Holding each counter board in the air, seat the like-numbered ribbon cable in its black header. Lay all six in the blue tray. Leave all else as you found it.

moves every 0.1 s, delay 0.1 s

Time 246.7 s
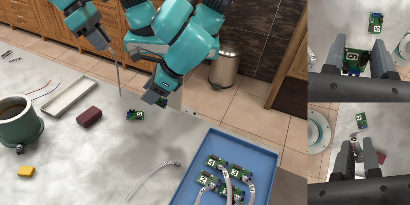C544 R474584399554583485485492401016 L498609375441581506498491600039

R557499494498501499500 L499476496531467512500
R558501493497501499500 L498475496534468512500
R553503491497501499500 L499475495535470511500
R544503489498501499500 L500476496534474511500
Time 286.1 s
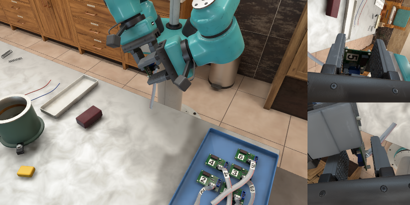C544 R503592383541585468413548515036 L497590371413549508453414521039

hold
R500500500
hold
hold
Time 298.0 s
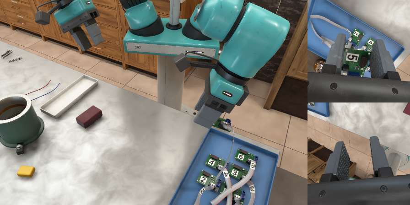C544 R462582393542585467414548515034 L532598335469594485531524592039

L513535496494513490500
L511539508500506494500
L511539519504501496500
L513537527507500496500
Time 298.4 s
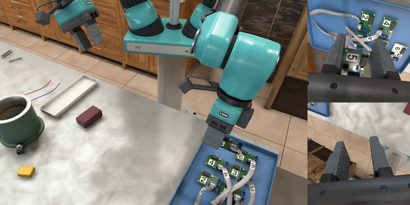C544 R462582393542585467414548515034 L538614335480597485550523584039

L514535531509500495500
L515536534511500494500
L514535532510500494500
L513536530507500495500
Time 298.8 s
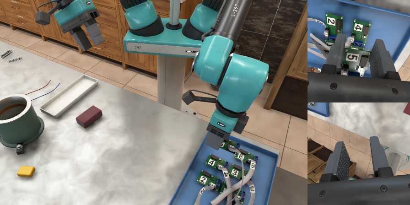C544 R462582393542585467414548515034 L544630349487599498551508586039

L510535526505500497500
L507531518
L505526511
L502518506
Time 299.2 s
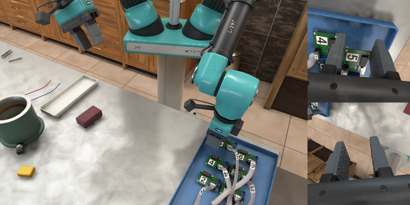C544 R462582393542585467414548515034 L548644359491599504551501586039

L500511503
L500507501
L501504500500500500510
L500502499500500500509
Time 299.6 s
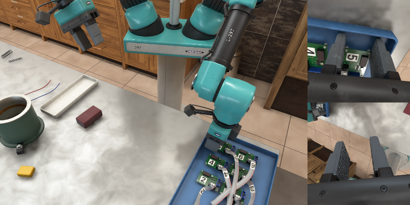C544 R462582393541585467414548515034 L549649360491600504551502586039

hold
hold
L500499501
L500496501
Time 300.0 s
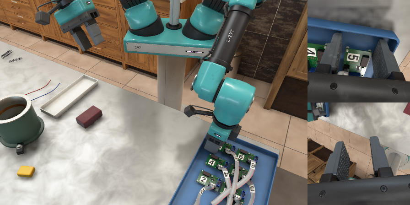C544 R462582393541585467414548515034 L549649360491600504551501586048

L500488501
L500478502
L502467504500504500540
L506458507499511500540
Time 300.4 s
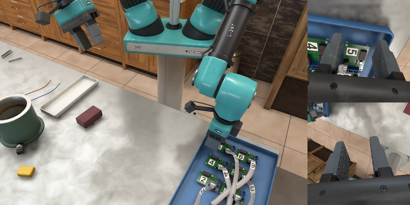C544 R462582393542585467414548515034 L549642361491599504552501586048

L513455511498520499540
L520453513497531499532
L525456513497539499500
L530457514497543499500
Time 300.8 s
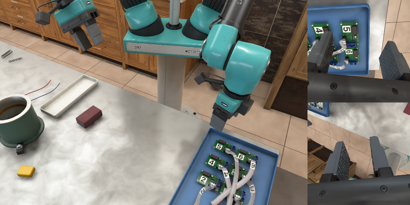C544 R462582393542585467414548515034 L556622365493600503579504561081

L533458516497545499500
L534459516497545499500
L532462515497544498500
L531464515498542498500
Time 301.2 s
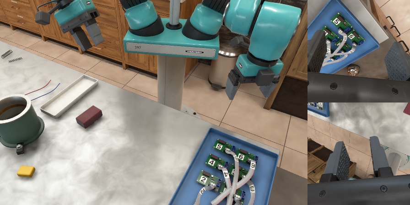C544 R462582393542585467414548515034 L570603372497600501600503497090

L527469514499536498500
L519479509499525498500
L512488505500515499500
L506495502
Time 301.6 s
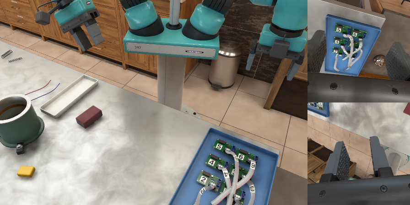C544 R462582393542585467414548515034 L580592377500600500587500451090

L501499500
hold
hold
hold
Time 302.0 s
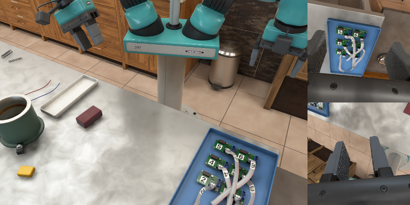C544 R462582393541585467414548515034 L581591377500600500586500449090

hold
hold
hold
hold
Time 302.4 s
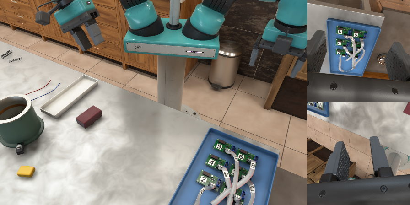C544 R462582393541585467414548515034 L581591377500600500586500449090

hold
hold
hold
hold
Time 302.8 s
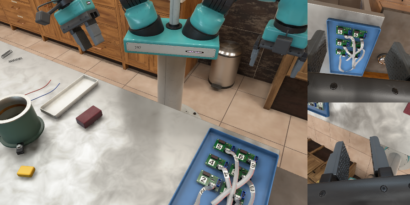C544 R462582393541585467414548515034 L581591377500600500586500449090

done
